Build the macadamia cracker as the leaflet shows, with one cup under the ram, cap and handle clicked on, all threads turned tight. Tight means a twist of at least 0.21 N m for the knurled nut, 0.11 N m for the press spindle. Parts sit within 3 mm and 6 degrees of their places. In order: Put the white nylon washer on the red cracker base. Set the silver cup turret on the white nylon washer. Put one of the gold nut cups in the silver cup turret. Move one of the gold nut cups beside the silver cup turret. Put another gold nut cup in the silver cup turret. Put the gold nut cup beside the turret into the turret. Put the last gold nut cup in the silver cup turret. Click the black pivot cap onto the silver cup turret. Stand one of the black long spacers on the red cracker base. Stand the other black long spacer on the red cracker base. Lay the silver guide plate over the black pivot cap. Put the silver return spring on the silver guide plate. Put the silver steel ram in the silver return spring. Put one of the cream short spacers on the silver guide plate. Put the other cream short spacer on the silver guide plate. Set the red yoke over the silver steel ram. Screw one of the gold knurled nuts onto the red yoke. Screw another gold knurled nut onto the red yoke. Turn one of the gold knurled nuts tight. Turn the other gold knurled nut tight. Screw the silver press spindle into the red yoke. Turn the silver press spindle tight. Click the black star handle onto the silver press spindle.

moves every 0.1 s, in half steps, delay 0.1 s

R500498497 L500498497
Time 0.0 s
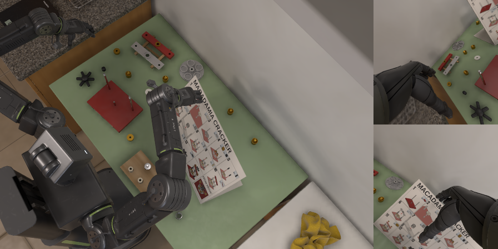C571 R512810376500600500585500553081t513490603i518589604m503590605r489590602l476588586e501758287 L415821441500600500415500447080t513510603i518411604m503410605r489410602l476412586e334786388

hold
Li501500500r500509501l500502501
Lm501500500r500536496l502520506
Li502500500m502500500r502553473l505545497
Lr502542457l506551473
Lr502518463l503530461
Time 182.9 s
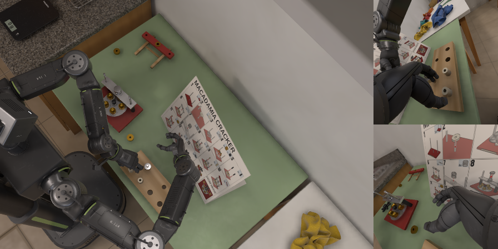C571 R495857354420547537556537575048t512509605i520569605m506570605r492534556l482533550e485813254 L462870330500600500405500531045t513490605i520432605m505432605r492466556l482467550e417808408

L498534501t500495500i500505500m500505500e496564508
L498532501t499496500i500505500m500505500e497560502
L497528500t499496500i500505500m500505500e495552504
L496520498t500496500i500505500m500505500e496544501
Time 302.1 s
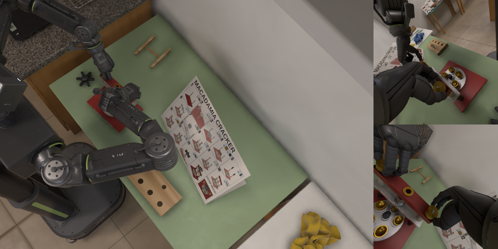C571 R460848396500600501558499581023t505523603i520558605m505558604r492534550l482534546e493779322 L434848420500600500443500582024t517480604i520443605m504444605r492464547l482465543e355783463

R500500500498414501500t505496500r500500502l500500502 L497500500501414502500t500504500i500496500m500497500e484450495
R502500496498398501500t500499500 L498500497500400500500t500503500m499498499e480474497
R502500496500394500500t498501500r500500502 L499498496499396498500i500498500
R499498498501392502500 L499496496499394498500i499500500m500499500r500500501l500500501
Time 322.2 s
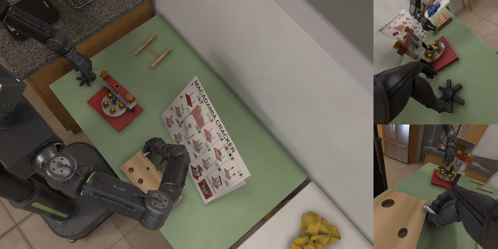C571 R478882349461591487447489584006t512528604i520546605m505547605r492533549l482533544e489800281 L407876433500600500414500551068t513501605i520420606m505420605r492466555l482467550e326795460

R502460503504496499500 L497464500494492499500t500495500i500504500m500505500
R504460505509494496500 L498428501487482500500i500504500m500504500
R503462508518490494500r499501499l500501499 L500392500481472502500i500501500m500501500
R506466511527484489500 L506372498477466503500t500490500i500504500m500505500r500500499l500500499
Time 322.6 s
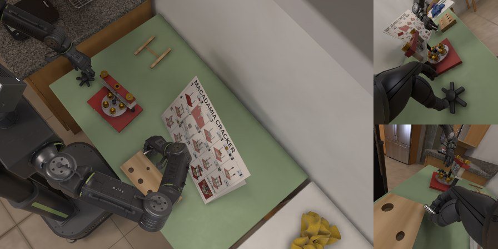C571 R479876350463592489445488582007t512528604i520546605m505547605r492534548l482534544e489799279 L407869433500600496411502546057t513496605i520425605m505426605r492466555l482467550e323794459

R506468511533478485500e496492488 L522366489472462503500t500498500i500501500m500501500r499500500l501500500
R508470514537476482500e497490490 L541372481471460505500t500491500i500505500m500505500r500500499l500500499
R508470514538476481500r500501499 L564392469469460506500t499504500i500500499m500499500r500500501l500500501e541464514
R507470515535476481500 L586414457469462509500i500499500m500498500
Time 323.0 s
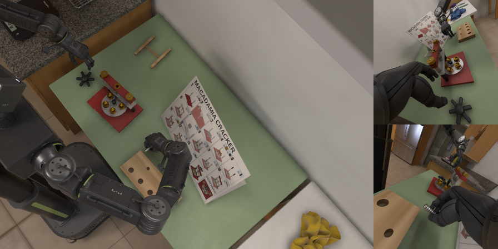C571 R480871352471596502434478572007t512528604i520546605m505547605r491535548l482535543e488797277 L412848431500598482403505526047t513489605i520429605m505430605r492466554l482467550e318789457

R505470516534474479500 L604440448467462510500t500506500i500498500
R505470516534474479500 L612462442468462511500
R503468518535474476500 L614480438467462513500
R503466518535474476500 L613490434467464513500e637480509
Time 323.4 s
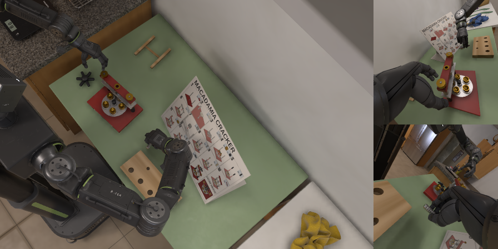C571 R482867355481596518422474557007t512528604i520546605m505547605r491536547l482535543e487796275 L428838422500594465400501504055t513494605i520427605m505427605r492466555l482467551e332783461

R501466517533476475500 L609500432465464514500e637486499
R501466517532476473500 L606506432467466515500l500500499e636494490
R499466518531476471500 L602510430468466517500e628500483
R499466518531478471500 L600512427469466519500e625502476
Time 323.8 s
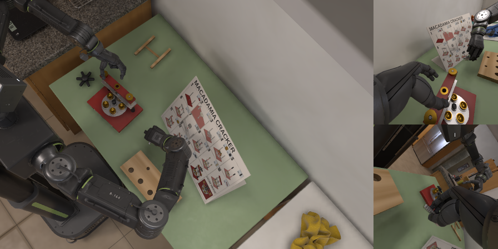C571 R483861359491594534412477541007t512528604i520546605m505547605r491536547l482535543e487795273 L446838411500585448402491485055t513495605i520427605m505427605r492466555l482467550e354780462

R499468518531478471500 L596516425471464522500
R498472517531480469500 L593518421473464523500
R497478512530480467500 L589522419475464527500
R496488508530480467500 L587526416476466528500
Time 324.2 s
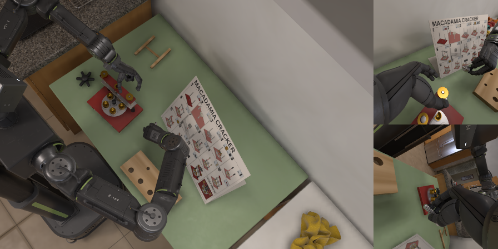C571 R483856362501587549404486526006t512528604i520546605m505547605r491536547l482535543e486795271 L463840399501576435408475469055t513495605i520427605m505427605r492466555l482467550e375781458

R496496505527480467500 L584530416477466530500e613520434
R495506504526482468500 L581530418480468530500
R496510501523486470500 L570526427482472529500
R496510498518488474500 L558522438485476524500
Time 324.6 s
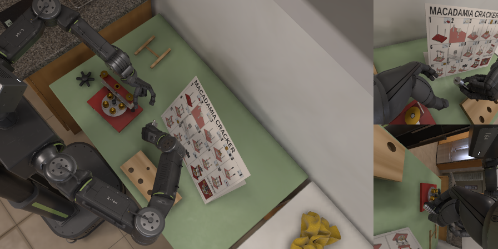C571 R483856364510577563401501514006t512528604i520546605m505547605r491536547l482535543e484795269 L477845385501567426421455458055t513495605i520427605m505427605r492466555l482467550e393784448

R496506498513492480500 L539520458488482517500
R494504499508494487500t501518493 L523520475493488510500
hold
L502508496
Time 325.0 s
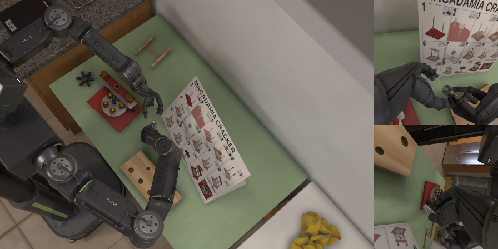C571 R483857364515571569401511510006t512528604i520546605m505547605r491536547l482535543e483795267 L484848378502562422430444455055t513495605i520427605m505427605r492466555l482467550e402788440

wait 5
L496498501
hold
hold
hold
